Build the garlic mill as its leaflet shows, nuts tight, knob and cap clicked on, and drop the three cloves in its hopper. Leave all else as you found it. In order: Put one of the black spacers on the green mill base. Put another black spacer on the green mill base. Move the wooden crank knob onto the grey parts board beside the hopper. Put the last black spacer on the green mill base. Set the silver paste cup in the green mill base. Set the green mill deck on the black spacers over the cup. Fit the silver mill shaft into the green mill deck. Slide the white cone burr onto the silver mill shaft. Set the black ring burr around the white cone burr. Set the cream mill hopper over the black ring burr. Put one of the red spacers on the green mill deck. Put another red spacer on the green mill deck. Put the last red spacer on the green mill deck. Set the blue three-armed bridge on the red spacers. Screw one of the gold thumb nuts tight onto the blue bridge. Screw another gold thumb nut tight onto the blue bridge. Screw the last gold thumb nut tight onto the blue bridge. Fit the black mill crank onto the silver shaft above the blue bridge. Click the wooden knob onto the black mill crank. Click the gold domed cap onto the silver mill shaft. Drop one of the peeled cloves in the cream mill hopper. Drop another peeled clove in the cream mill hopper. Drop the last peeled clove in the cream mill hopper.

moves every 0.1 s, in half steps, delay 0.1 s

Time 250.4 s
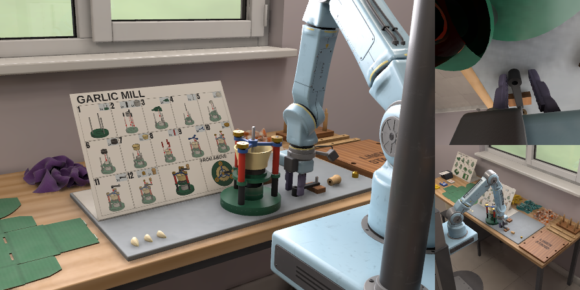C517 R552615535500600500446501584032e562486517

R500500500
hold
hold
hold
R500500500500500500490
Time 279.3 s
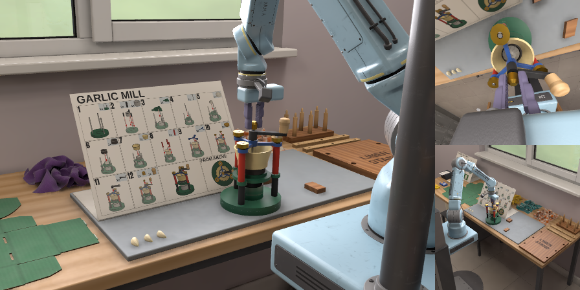C517 R519568523499600500589500545017e527466460

hold
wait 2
R500506500
R500510500
R500512500
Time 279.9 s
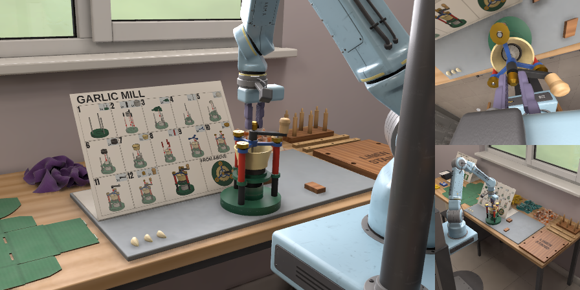C517 R519569523499600500589500545017e527466460

R500512500
R500516500
R500516500
hold
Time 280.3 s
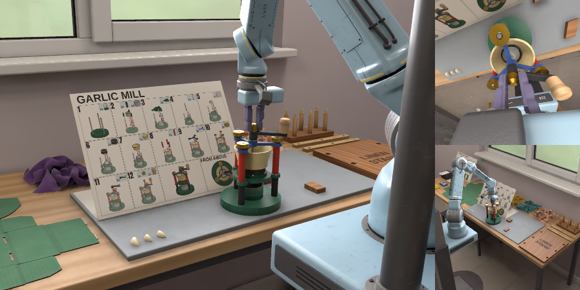C517 R519570523499600501589500545018e527467461

hold
R500500500500500500500
hold
hold
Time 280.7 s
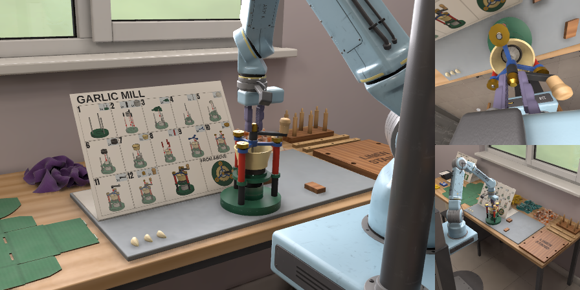C517 R519570523500600501589500545017e527467461

hold
R500500500
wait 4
R500500500500500500510
R500500500500500500506
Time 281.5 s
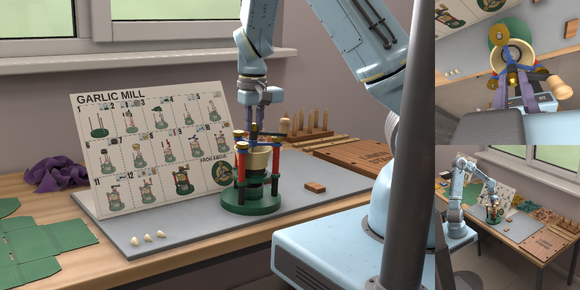C517 R519570523499600501589500545017e527467461

hold
hold
R500496500
R500488498
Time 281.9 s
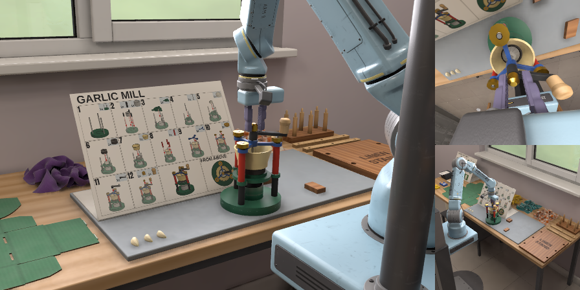C517 R519570523499600501589500545023e527467461

R498480498
R498474498
R505478503500500500477
R514492507
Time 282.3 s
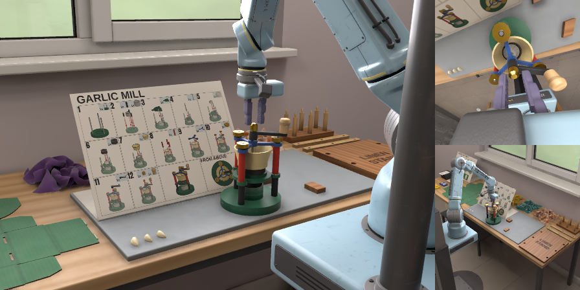C517 R519565523499600501589500545023e529465459

R514500509
hold
R502504500
R500512500
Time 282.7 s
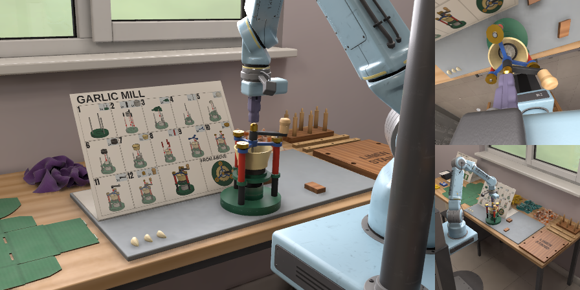C517 R521565524499600501589500545000e530464460

R500518500
R500520500
R500522500498500498500
hold
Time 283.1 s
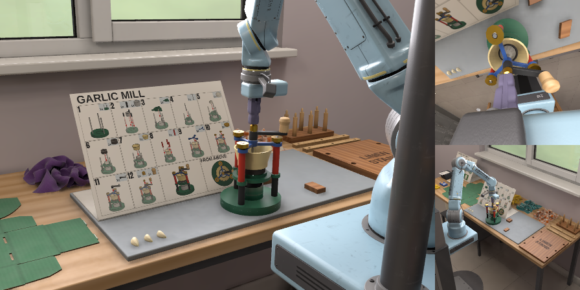C517 R521566524499600501589501545000e530465460

hold
hold
R500508498500500498525
R497496497
R490494494
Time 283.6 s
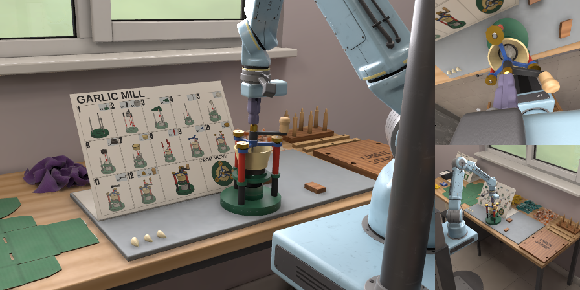C517 R521566524499600500589501545001e530465461

R483492489
R486496493
R493500497
R500510502
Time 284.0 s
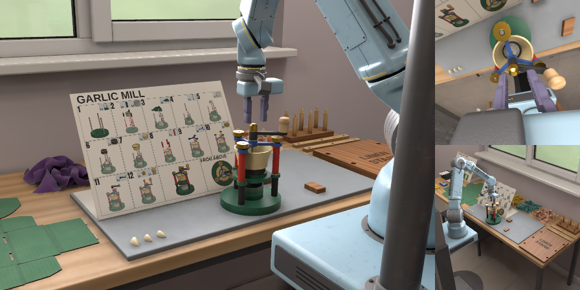C517 R518565523500600500589500545031e530465459

R500520500
R500524500
R500520500
R502510502
